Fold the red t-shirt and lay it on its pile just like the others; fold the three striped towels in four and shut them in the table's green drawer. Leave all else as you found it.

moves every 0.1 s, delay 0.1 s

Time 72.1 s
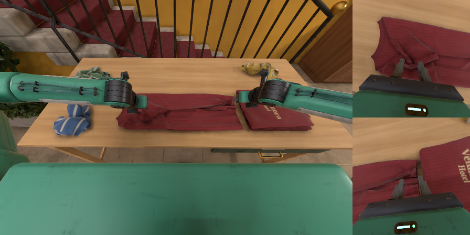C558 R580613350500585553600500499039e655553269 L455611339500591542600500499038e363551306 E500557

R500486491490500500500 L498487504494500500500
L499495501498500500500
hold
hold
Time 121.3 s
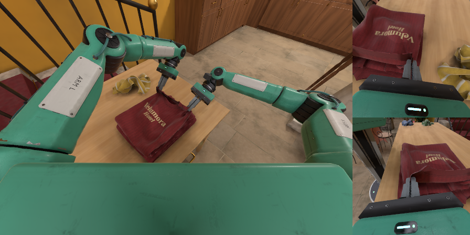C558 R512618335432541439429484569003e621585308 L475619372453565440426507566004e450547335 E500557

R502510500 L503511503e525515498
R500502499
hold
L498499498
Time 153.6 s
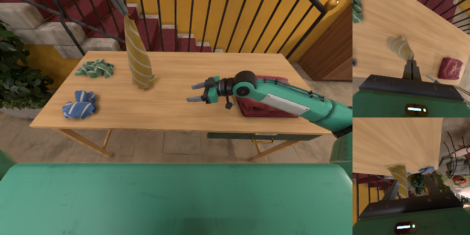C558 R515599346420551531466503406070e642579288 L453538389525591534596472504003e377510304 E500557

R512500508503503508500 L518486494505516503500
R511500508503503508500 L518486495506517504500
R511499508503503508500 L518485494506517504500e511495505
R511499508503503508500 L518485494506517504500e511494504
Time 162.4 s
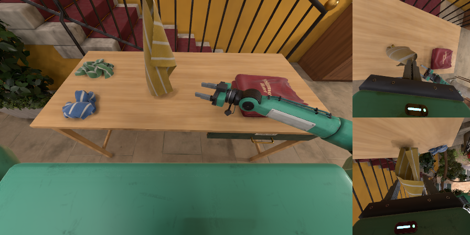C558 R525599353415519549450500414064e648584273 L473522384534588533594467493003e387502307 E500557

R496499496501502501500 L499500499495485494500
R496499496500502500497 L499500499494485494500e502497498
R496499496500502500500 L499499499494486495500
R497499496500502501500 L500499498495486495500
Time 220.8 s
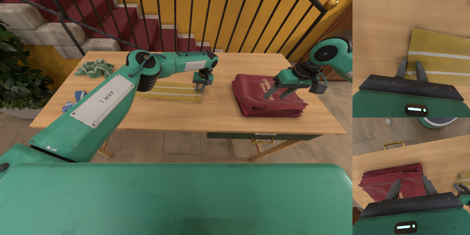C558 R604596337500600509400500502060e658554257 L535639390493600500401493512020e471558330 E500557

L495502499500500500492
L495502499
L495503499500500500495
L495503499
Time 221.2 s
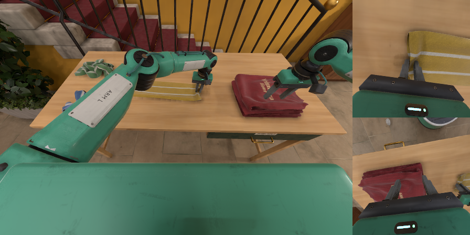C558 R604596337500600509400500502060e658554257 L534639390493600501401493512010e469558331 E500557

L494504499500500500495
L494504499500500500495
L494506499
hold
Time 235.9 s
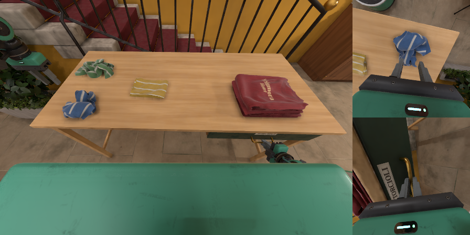C558 R625664314501558582498582442010e661556230 L357592356500600501400500501041e340545264 E500557

hold
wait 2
R500497497
R500497494
R500497491
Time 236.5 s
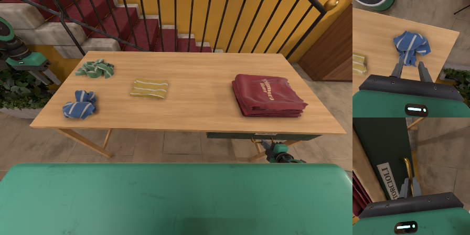C558 R625664313501558581498581442010e661556229 L357592356500600500400500501041e340545264 E500557

R500497490e501498499
R500497490e501497500
R500497489e501497498
R500497482e500496494
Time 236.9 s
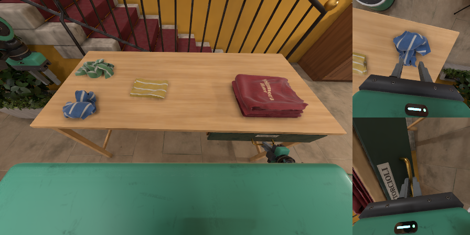C558 R625664310501558582498582442010e661555228 L357592356500600501400500501041e340545264 E500557

R500497473e499492494 Le501499502
R499497468e498489495
R499497468e499490496
R500497470e499491498
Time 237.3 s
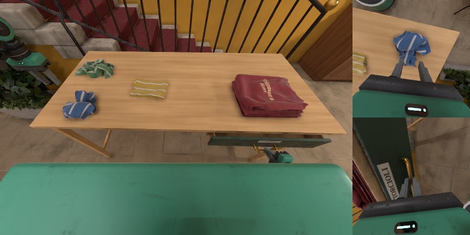C558 R625664300501558582498582442010e660552226 L357592356500600500400500501041e340545264 E500557

R500497470500499498500e499492501
R499497469e500491502
R499497469e500493502
R499496469e499496503
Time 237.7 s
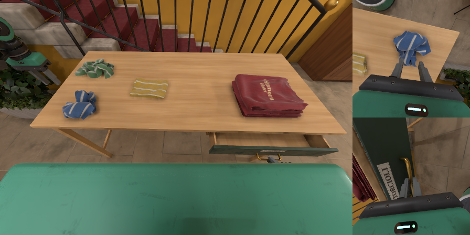C558 R624665287501558582498582443010e660549227 L357592356500600500400500501041e340545264 E500557

R499496469e500495504
R499496469
R499496469
R499496469
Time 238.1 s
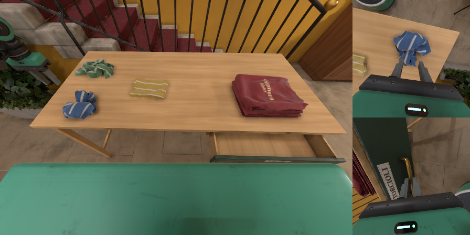C558 R624665275500558582497582442010e660548228 L357592356500600500400500501041e340545264 E500557

R499496471
R499496481
hold
hold
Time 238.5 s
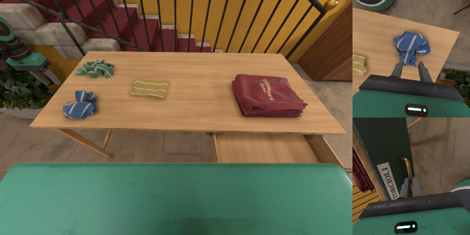C558 R623665264500558582497582442010e660549229 L357592356500600501400500501041e340545264 E500557

hold
R499496492501499498504
R499496486
R499496482e500502505
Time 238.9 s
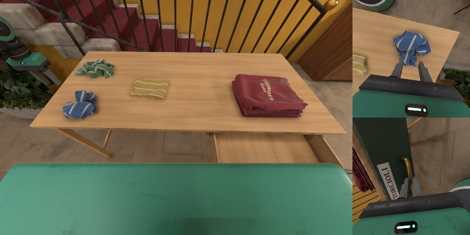C558 R623665262501558582497582442010e660549229 L357592356500600500400500501041e340545264 E500557

R499496483e500503508
R499496483e500504503
R499496484e500502502
R499496484e500504501
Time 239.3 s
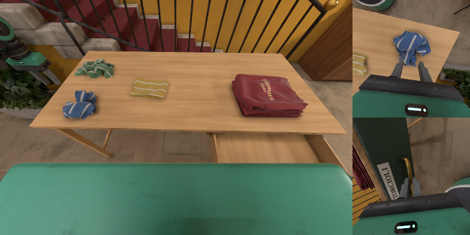C558 R623665256501557582497582443010e661550232 L357592356500600500400500501041e340544264 E500557

R499496483
R499496484
R499496483
R499496483
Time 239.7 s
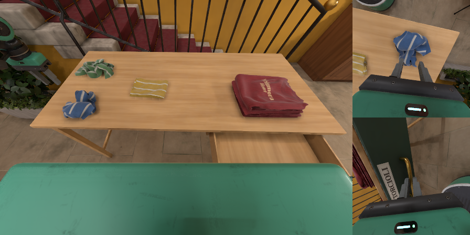C558 R623665250501557582497582443010e661553232 L357592356500600500400500501041e340545265 E500557

R499496483
R498496484
R498496484
R498496483
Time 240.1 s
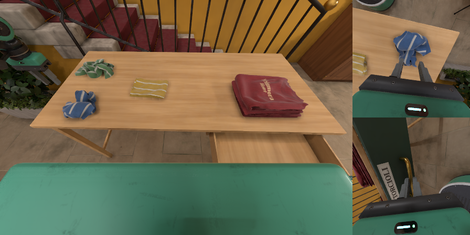C558 R623665243501557582497582443010e661556233 L357592356500600500400500501041e340545265 E500557

R498496483
R498496484
R498496484
R498496483
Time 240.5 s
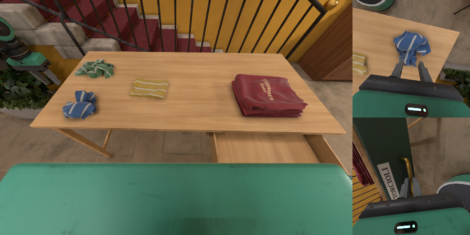C558 R623665237501557582497582443010e660559233 L357592356500600500400500501041e340545265 E500557

R498496483
R498496483500499498500
R498496484e499506496
R498496489e500501496
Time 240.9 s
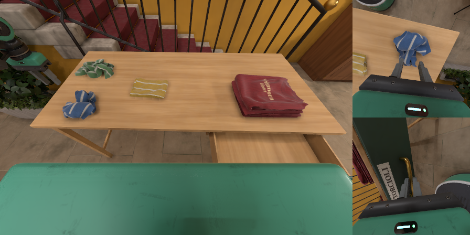C558 R622665231501557582497582443010e660564233 L357592356500600500400500501041e340545265 E500557

hold
hold
hold
R498496492499498498507
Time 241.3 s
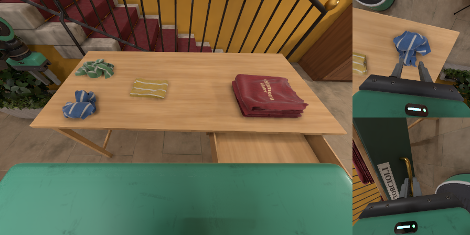C558 R623665231502557582497582443010e660564232 L357592356500600500400500501041e340545264 E500557

R498496493499498498510
R499497495499499499505
R500500501500500500503
R500501504
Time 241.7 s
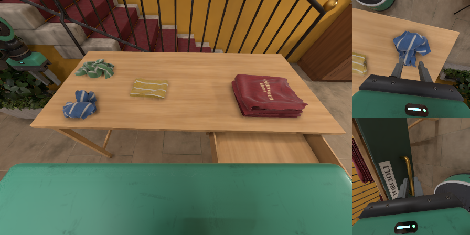C558 R623664230501557582499582443015e661563233 L357592356500600501400500501041e340545265 E500557

R500501503500500500511
R500500502
R500499500500500500503
R500494493
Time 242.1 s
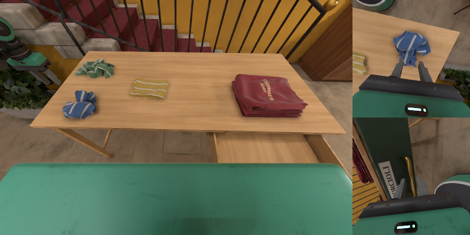C558 R623664231501557582499582443033e661563233 L357592356500600500400500501041e340545265 E500557

R500489485500500500503
R500486481
R501485482
R503479488495503503500
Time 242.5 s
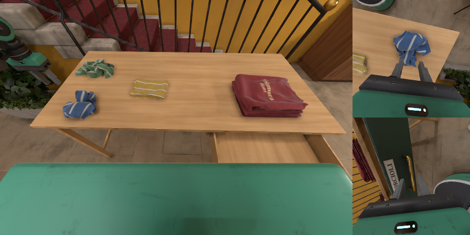C558 R623660225502558582499582442036e661562232 L357592356500600501400500501041e340545265 E500557

R505473494489507506500
R506469497487509508500
R507468497488509508503
R507468497488508508500
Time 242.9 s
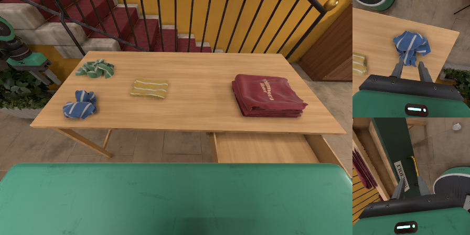C558 R625646222504571570483569430039e660539235 L357592356500600500400500501041e340545265 E500557

R507468497487508508500
R507468497487508508500
R506470499488509508500
R505480508490510507500
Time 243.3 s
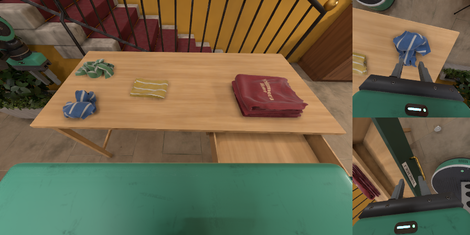C558 R628634222502583556468554422039e655519240 L357592356500600501400500501041e340545265 E500557

R504490518491512506500
R504495523491513505500
R504495524492513505500
R503495524492513505500
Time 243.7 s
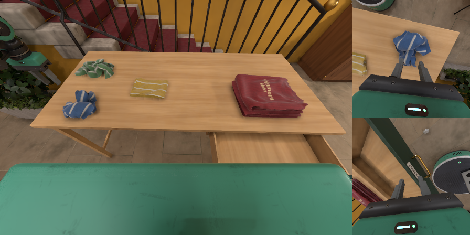C558 R629630230503590543450539423039e646502248 L357592356500600501400500501041e340545265 E500557

R503495523492513505500
R503494523492513505500e477478523
R503494523492513505500
R502494524492513505500
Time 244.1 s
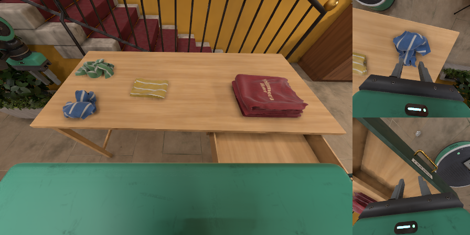C558 R631628240503595530433524430039e637491257 L357592356500600501400500501041e340545265 E500557

R502495524492513505500
R499495526493513504500e478484516
R496495528495513502500e480484505
R495495529496514501500e486483486
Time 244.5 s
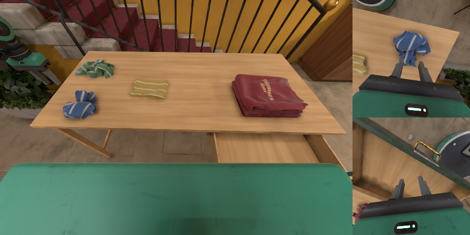C558 R630626251501598518419511443039e626483265 L357592356500600501400500501041e340545264 E500557

R494495529496514502500e491484477
R493495529495514502500e494489482
R494495529495514502500
R493495530496513502500
